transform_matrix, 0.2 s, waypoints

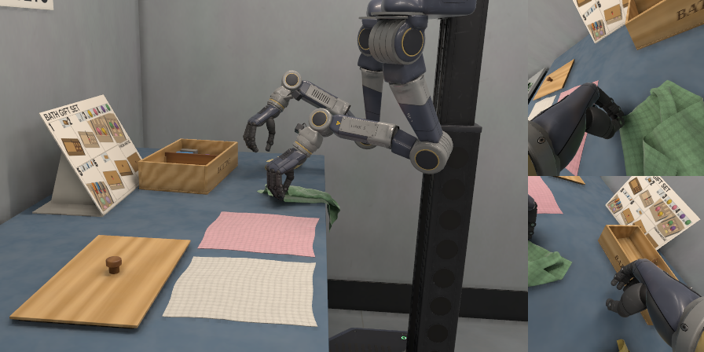R 433 -179 108, -3 7 -100, 88 48 0, 27, tips 15 26 125, 21 68 125, 4 68 126, -13 69 122, -27 71 110. L 358 70 27, 3 -3 -100, -92 -39 -2, 0, tips 16 -35 123, 21 -48 125, 6 -45 124, -13 -47 122, -27 -49 109. Base. Camera 261 1563 475, 9 -96 -26, -100 -10 2
right matrix: -0.479 0.877 -0.033 0.433 0.875 0.480 0.067 -0.179 0.074 0.003 -0.997 0.108; gripper: 0.027; thumb: 0.015 0.026 0.125; index: 0.021 0.068 0.125; middle: 0.004 0.068 0.126; ring: -0.013 0.069 0.122; little: -0.027 0.071 0.110
left matrix: 0.392 -0.920 0.030 0.358 -0.919 -0.393 -0.031 0.070 0.040 -0.015 -0.999 0.027; gripper: 0.000; thumb: 0.016 -0.035 0.123; index: 0.021 -0.048 0.125; middle: 0.006 -0.045 0.124; ring: -0.013 -0.047 0.122; little: -0.027 -0.049 0.109
base: 0.000 0.000 0.000

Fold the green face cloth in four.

right matrix: -0.479 0.877 -0.033 0.433 0.875 0.480 0.067 -0.179 0.074 0.003 -0.997 0.107; gripper: 0.028
left matrix: 0.363 -0.931 0.030 0.364 -0.931 -0.363 -0.035 0.078 0.044 -0.015 -0.999 0.032; thumb: 0.019 -0.066 0.108; index: 0.019 -0.029 0.115; middle: 0.005 -0.037 0.119; little: -0.027 -0.050 0.109
